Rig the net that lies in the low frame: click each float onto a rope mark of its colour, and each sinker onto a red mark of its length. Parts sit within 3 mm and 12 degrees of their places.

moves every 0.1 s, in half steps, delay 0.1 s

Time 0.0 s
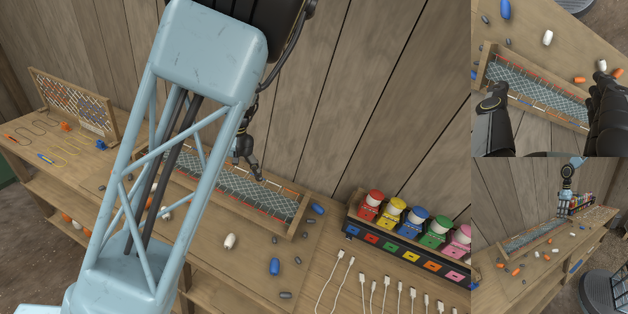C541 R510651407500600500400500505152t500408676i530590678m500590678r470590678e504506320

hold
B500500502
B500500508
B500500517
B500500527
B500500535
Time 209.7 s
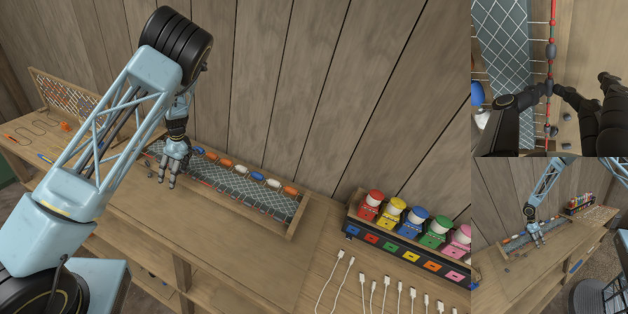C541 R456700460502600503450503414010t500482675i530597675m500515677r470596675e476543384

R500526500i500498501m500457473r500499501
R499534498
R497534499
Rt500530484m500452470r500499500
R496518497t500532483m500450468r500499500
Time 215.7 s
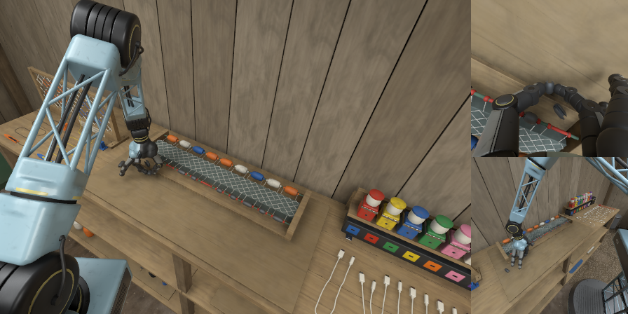C541 R419705463503600500400503502013t500481675i530610668m500517677r470609669e438541397

R526440506500466500500i500492505r500493504
R530462504500464500500i500492504r500493504
R531480506500462500500i500491504r500494503
R531486506500460500500
R529492507500460500500i500496502r500497501
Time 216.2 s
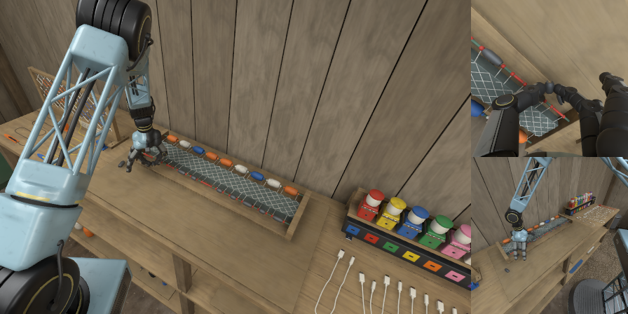C541 R425693465503600501404504474013t500481675i530599674m500517677r470600674e446536391

R531496506500462500500r500497501
R530500504500462500500e546512496
R530500504500460500500r500498501
R531500506500460500500
R531500506500462500500
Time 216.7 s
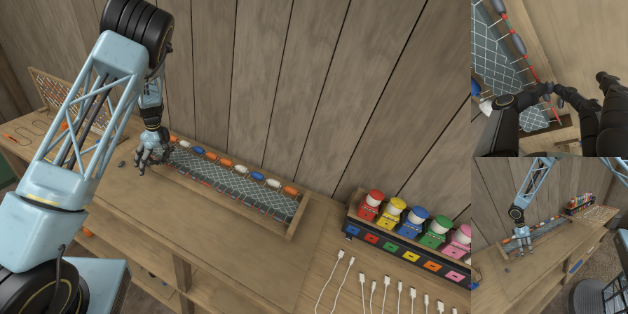C541 R434692466502600502422503438013t500481675i530595676m500517677r470596676e459539389

R531502506500462500500
R530502504500462500500
R523504506500468500500
R518506504500476500500
R508508502500486500500
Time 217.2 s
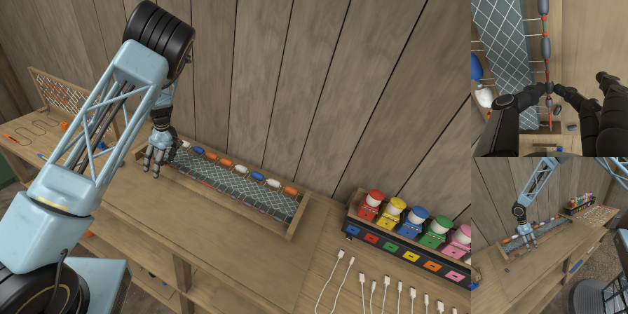C541 R441693468502600503446503416013t500481675i530595676m500517677r470595676e468543388

R504506500
hold
R500500500
hold
hold
R499508498t500512496i500502499m500482493r500502499
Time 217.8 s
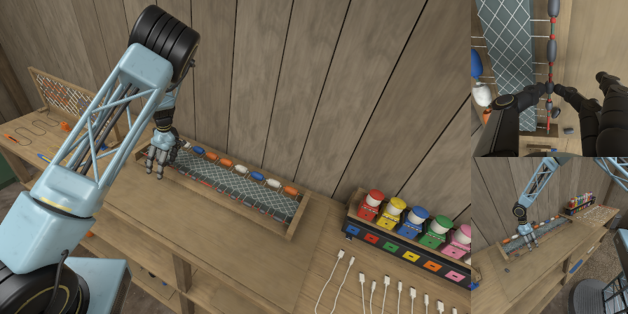C541 R442694468501600503449503414013t500481675i530595676m500517677r470595676e469544388

R499516498t500522490i500505498m500467483r500505497
R500524500t500533482i500504498m500453470r500504498
R500524500i500501500m500454471r500501500
R499526498t500532483i500498501m500455472r500498501
R498524501t500530484i500497502m500456473r500496502
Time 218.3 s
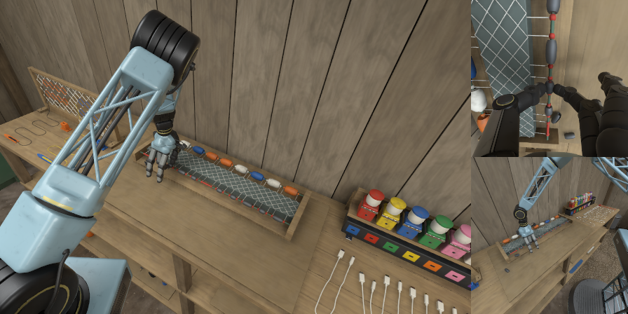C541 R442699468501600503449503414010t500482675i530598674m500516677r470599675e469546390

R498526501m500457474
R500534500
R500534500t500530484i500499500m500455472
Rt500532483i500499500m500451469r500499500
R499518498t500533482m500450468
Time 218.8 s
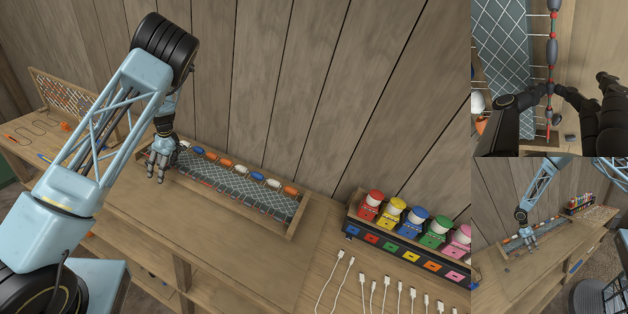C541 R442700468502600504449504414011t500484674i530595676m500518676r470595676e468547392

R499502498
R499498498
R499496498500500500500
hold
hold
